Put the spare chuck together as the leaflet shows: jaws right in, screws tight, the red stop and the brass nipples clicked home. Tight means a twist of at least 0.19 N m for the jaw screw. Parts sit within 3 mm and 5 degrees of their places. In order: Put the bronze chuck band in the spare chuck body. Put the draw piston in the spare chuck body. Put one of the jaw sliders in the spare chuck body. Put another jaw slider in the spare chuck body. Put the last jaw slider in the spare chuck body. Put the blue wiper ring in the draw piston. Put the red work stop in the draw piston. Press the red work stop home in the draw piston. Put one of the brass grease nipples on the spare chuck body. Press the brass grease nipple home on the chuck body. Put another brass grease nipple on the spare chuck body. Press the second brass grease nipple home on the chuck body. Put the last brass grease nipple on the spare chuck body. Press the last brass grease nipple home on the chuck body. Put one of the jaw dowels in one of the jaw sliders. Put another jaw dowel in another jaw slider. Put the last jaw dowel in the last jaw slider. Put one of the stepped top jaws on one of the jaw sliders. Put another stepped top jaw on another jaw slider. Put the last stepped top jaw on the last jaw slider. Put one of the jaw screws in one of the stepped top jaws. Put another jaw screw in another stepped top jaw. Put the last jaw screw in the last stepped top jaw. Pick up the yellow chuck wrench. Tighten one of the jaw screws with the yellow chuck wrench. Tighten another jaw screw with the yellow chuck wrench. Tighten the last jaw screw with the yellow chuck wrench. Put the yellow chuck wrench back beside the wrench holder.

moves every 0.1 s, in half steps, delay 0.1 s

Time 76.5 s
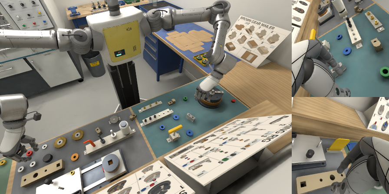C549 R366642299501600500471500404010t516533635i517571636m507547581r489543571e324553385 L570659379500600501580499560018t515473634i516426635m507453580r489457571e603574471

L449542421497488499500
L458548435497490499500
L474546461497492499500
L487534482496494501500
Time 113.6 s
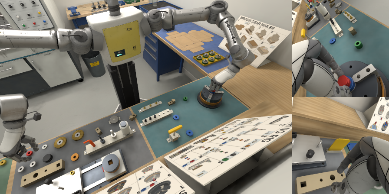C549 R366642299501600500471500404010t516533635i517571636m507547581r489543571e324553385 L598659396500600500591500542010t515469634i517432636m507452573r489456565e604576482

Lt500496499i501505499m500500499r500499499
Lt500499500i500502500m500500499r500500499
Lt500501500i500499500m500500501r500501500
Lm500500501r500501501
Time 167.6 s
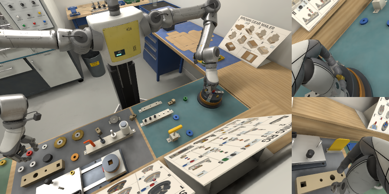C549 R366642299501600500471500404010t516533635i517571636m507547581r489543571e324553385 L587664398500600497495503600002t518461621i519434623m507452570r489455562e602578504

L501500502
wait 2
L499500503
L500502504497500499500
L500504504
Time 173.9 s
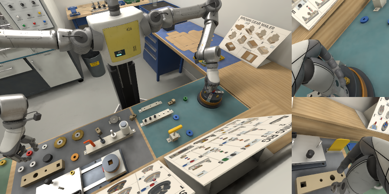C549 R366642299501600500471500404010t516533635i517571636m507547581r489543571e324553385 L588663398500600500495500600000t518457623i519442624m507452568r489453560e602577503

L497500503t500496498i501504498
L497504503t500500501i500500501
Lt500501500i500499500
hold
L499502503t500502500i500499500
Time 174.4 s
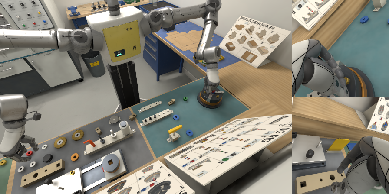C549 R366642299501600500471500404010t516533635i517571636m507547581r489543571e324552385 L588663398501600500495500600000t518457623i519441624m507452568r489453560e602577503

Lt500502500i500499500
L501494502t499505500i499495500m500500501
L499488503t499508500i499491500m500501506r500502505
L499482503i499491500r500503507
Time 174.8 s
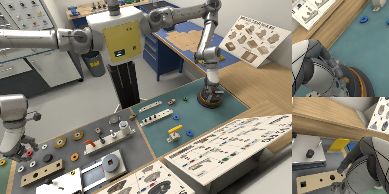C549 R366643299501600500471500404010t516533635i517571636m507547581r489543571e324553385 L588663398500600500495500600000t518460623i519439624m507452568r489453560e602577503

L496478501i499496500m499500507r500503507
L485476495500502500500i499500500m499500506r500501505
L465478488500506500500i500501500m500500505r500500504
L438486477500510500500
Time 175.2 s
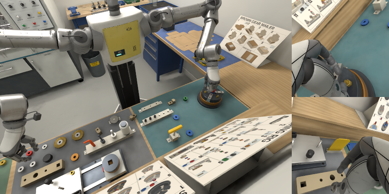C549 R366642299501600500471500404010t516533635i517571636m507547581r489543571e324553385 L587659398501600500495500600009t517466623i518431624m507453576r489457568e602575503

L415494468500512500500i500501500
L404502462500514500500m500500501e510536436
L401506461500516500500e509540428
L400512461500516500500e506546425
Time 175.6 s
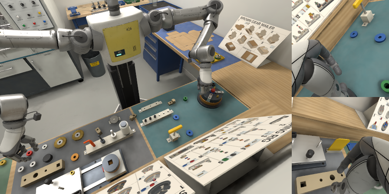C549 R366642299501600500471500404010t516533635i517571636m507547581r489543571e324553385 L571657391501600500504500600008t517467623i518431624m507453580r489456571e604579495

L400514461498514501500e501550418
L398520464500516500500e496558416
L400520463500516500500e491558414
L401526465501516502500e483560410
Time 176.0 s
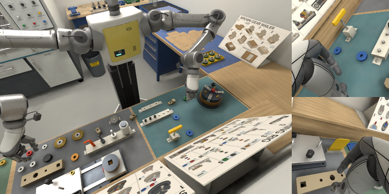C549 R366642299501600500471500404010t516533635i517571636m507547581r489543571e324552385 L551660382501600500515499599008t517467623i518431624m507453580r489456571e604589478

L405530464498514501500e477560410
L413532467498514501500
L425536473498512501500
L451532484500510500500
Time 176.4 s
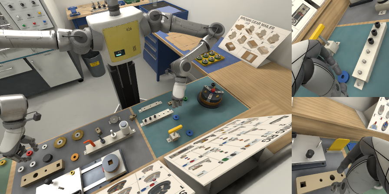C549 R365643299501600500471500404010t516533635i517571636m507547581r489543571e324553385 L531667375501600501525499597008t517467623i518431624m507453580r489456571e600601461

L476526494
L492514501498502501500
hold
hold
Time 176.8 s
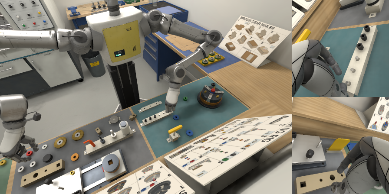C549 R365643299501600500471500404010t516533635i517571636m507547581r489543571e324552385 L524672372501600501529499596008t517467623i518431624m507453580r489456571e597608455

hold
hold
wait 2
L503506501
L503514501
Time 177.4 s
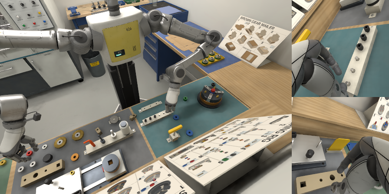C549 R365643299501600500471500404010t516533635i517571636m507547581r489543571e324552385 L524672372501600500530500596008t517467623i518431624m507453580r489456571e597608455

L503524501
L503530501
L501528502
L501520504
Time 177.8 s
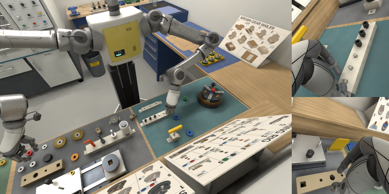C549 R365643299501600500471500404010t516533635i517571636m507547581r489543571e324552385 L524677372501600500530500596008t517467623i518431624m507453580r489456571e596611456

L501510504
hold
hold
hold
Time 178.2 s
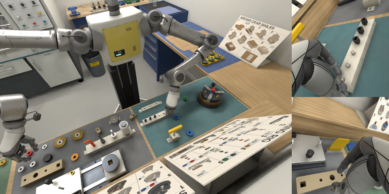C549 R365643299501600500471500404010t516533635i517571636m507547581r489543571e324552385 L524679372501600500530500596008t517467623i518432623m507453580r489456571e596613456

Lt501496500i501503501
Lt501494500i501504501
Li500504501
Lt501494500i500504501
Lt501494500i500504501
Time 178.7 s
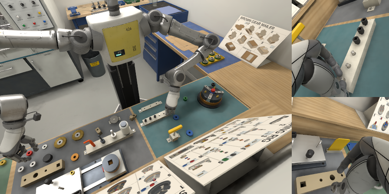C549 R365643299501600500471500404010t516533635i517571636m507547581r489543571e324553385 L524679371500600500530500596001t518462623i519435623m507453580r489456571e596613456

Lt500499499i500505500
Lt500498499i500501500
Lt501495498i501503498m500500499r500500499
Lt501493498i501504498m500500496r500500497
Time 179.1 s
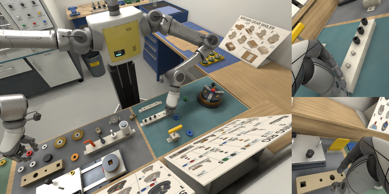C549 R365643299501600500471500404010t516533635i517571636m507547581r489543571e324553385 L524679371500600500530500596000t518460622i519438623m507453580r489456571e596613456

Lt501494498
L501498504m500500497r500500497
L501490504m500500497r500500497
L501478502m500500497r500500497
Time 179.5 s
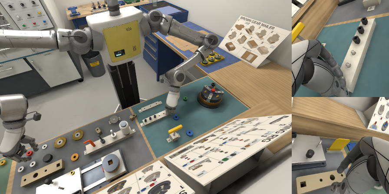C549 R366643299501600500471500404010t516533635i517571636m507547581r489543571e324553385 L525679372501600500530500596000t518458622i519438623m507453576r489456567e596613456

L501466502t500497499i500503499m500500497r500500497
L499460503r500499498
L499460503e507466491
L506456504m500500501r500499501
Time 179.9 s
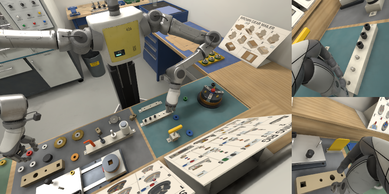C549 R365643299501600500471500404010t516533635i517571636m507547581r489543571e324552385 L524673372501600500530500596000t518458622i519438623m507453572r489456564e597609456

L520452507500498500500t500497499
L542446514501496502500
L566446522501494502500
L583448528500494500500
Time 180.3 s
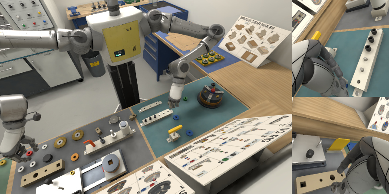C549 R365643299501600500471500404010t516533635i517571636m507547581r489543571e324552385 L530663373500600500528500596000t518458622i519438623m507453573r489455565e599601458

L593456531500494500500
L598462531500494500500
L599466531500492500500
L598470531502492499500e504434567
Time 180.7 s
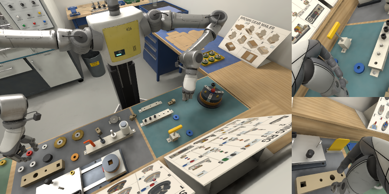C549 R366642299501600500471500404010t516533635i517571636m507547581r489543571e324552385 L547655378500600500524500597000t518458622i519438623m507453573r489455565e604587474

L599476531502494499500
L601480530500494500500
L603484534500492500500
L603486534500492500500
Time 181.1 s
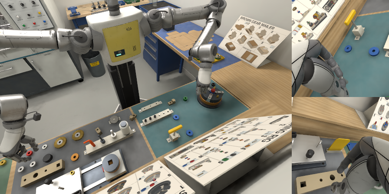C549 R365643299501600500471500404010t516533635i517571636m507547581r489543571e324552385 L570650385500600500519500598000t518458622i519438623m507453573r489455565e604575488

L602490532500492500500t500496499i501504498m500500499r500500499
L602498532500492500500t500495499i501505498m500499498
L602506532501494497500t500495499r500499498
L595518530501494497500t500495498m500499498
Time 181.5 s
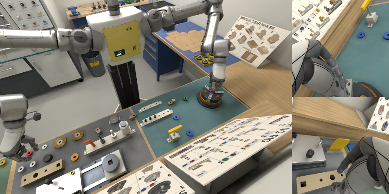C549 R366643299501600500471500404010t516533635i517571636m507547581r489543571e324552385 L591649391500600500513500599000t518458623i519438623m507452572r489455564e602568498

L578532526500494500500t500495498r500499498
L557538519500494500500t500495498
L530534512
L511522506501498497500
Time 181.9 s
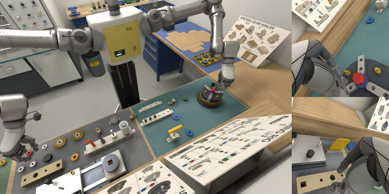C549 R366642299501600500471500404010t516533635i517571636m507547581r489543571e324552385 L605655396500600500510500600000t518458623i519438623m507452570r489454562e602568501

Lt500497499i501503499r500501501
L499502503t500498499m500501501r500501502
Lt500498499i500503499m500501502
Lt500497499m500501502r500501502
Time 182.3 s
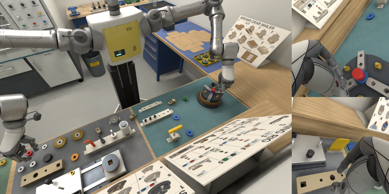C549 R366642299501600500471500404010t516533635i517571636m507547581r489543571e324552385 L606657396501600501509499600000t518459623i520438624m507452571r489455563e602570500

L499500503498500501500t500497499m500500502
L499500503496500501500
L499502503494500502500
L501502502494500502500
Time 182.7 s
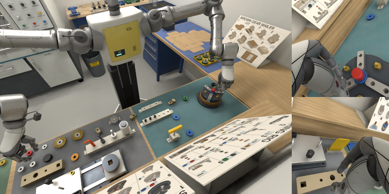C549 R366642299501600500471500404010t516533635i517571636m507547581r489543571e324552385 L606658396500600500509500600000t518459623i519438624m507453573r489456565e602570501

L501504504494500500500
L500504504494500500500e499496498
L500504504494500502500e500500500
L499502503494500502500e500502500
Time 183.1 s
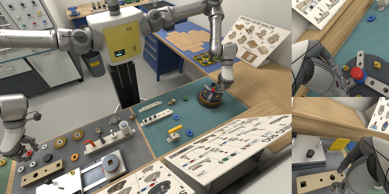C549 R366643299501600500471500404010t516533635i517571636m507547581r489543571e324553385 L606659396499600495509505599000t518459623i519438624m507453573r489456565e602570501

L499504503496500501500
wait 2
L499498503
hold
L499500503
L501504502
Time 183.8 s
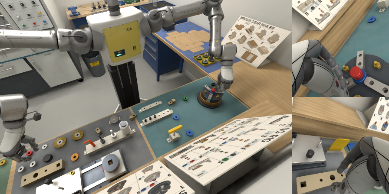C549 R366642299501600500471500404010t516533635i517571636m507547581r489543571e324553385 L606660396498600493509507599000t518459623i519438624m507453573r489456565e602570502

L501508502
L499512503
L498512501
L499512503
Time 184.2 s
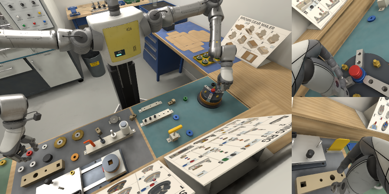C549 R366642299501600500471500404010t516533635i517571636m507547581r489543571e324553385 L606661396498600493509507599000t518459623i519438624m507453573r489456565e602571501

L499510503
hold
hold
hold
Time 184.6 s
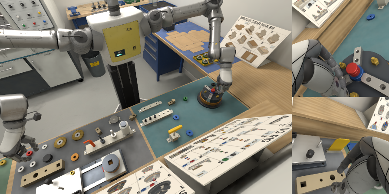C549 R366642299501600500471500404010t516533635i517571636m507547581r489543571e324553385 L606664396498600493509507599000t518459623i519438624m507453573r489456565e602572501

Lt500499499i501502499
Lt500499500i500501500
L501500502t500501500i500499500
hold
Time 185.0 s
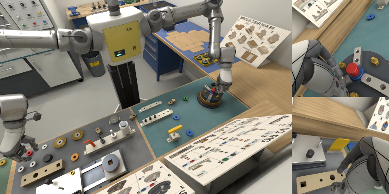C549 R366642299501600500471500404010t516533635i517571636m507547581r489543571e324553385 L606663396498600493509507599000t518459623i519438624m507452573r489456565e602572501

Lt500501500i500499500
Lt500502500i500498500
Lt499505500i499495500
Lt499506500m500500503r500501503
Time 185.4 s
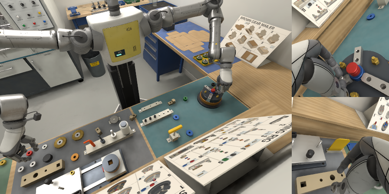C549 R366642299501600500471500404010t516533635i517571636m507547581r489543571e324553385 L606664396498600493509507599000t518461623i519436624m507452573r489456565e602572501

Lm500501505r500501505
Lm499500505
Lr500500503
Lm500500502
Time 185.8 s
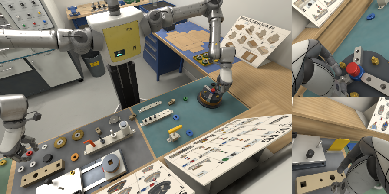C549 R366642299501600500471500404010t516533635i517571636m507547581r489543571e324553385 L606664396498600493509507599008t517466623i518432624m507453578r489457569e602572501

L499496503
Lr500500501
L498494501m500500501
L498490501
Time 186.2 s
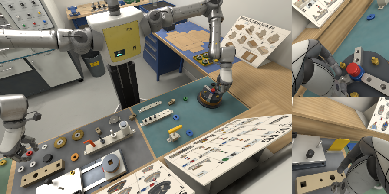C549 R366642299501600500471500404010t516533635i517571636m507547581r489543571e324553385 L606663396498600493509507599008t517467623i518431624m507453579r489457571e602572501

L499484503
L499480503
L494474500
L481468496500502500500
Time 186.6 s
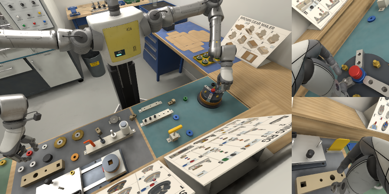C549 R366642299501600500471500404010t516533635i517571636m507547581r489543571e324553385 L606660396498600493509507599008t517467623i518431624m507453580r489457571e602571502

L457468489
L428472478502504499500
L408482471502506499500
L398492468502508499500
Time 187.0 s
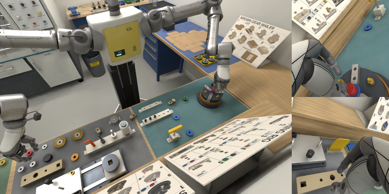C549 R366642299501600500471500404010t516533635i517571636m507547581r489543571e324553385 L595654393499600494511506599008t517467623i518431624m507453580r489457571e602570502

L396500469502506499500
L394506470502506499500
L396508469501506502500e508540443
L394510470501508502500
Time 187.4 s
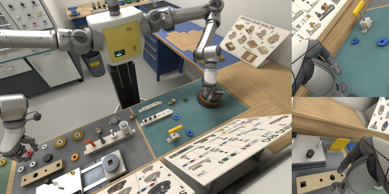C549 R366643299501600500471500404010t516533635i517571636m507547581r489543571e324553385 L574655386499600496516504599008t517467623i518431624m507453580r489457571e604576495

L396512469502508499500
L396516469502506499500
L396518469502506499500
L399518470502506499500
